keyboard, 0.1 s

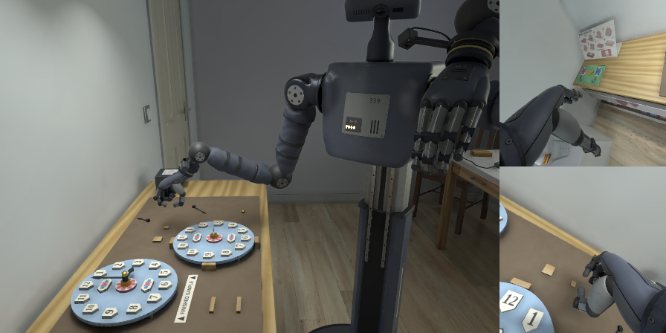R -287 506 1132, -2 100 -9, -99 -1 13, 11, tips 17 28 106, 18 66 108, 6 43 75, -10 40 67, -21 39 60. L 274 151 514, 0 100 0, 66 0 75, 96, tips 15 12 123, 21 -106 124, 4 -106 125, -13 -107 122, -28 -104 102. Base. Camera 607, -1 30 95, 100 2 0

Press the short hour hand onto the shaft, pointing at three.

R> a8 w6 e7 x1
